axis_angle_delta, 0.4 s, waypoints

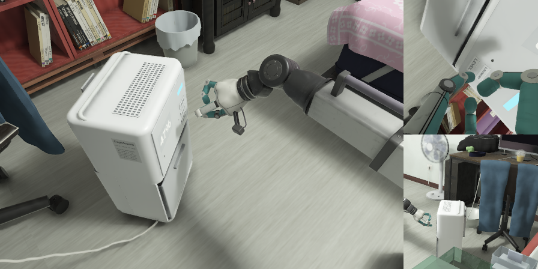R 901 29 358, 64 41 -64, 54 35 77, 9, tips 0 0 146, 16 10 108, -16 9 109. Camera 494 381 904, 48 -42 -77, -69 -72 -4

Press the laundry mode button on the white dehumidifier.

position: 2.3 1.5 0.1; rotation: 0.54 -0.40 -0.74 0.7; gripper: 1.0; thumb: 0.0 0.0 0.0; index: 0.0 0.0 0.0; middle: 0.1 0.0 0.0
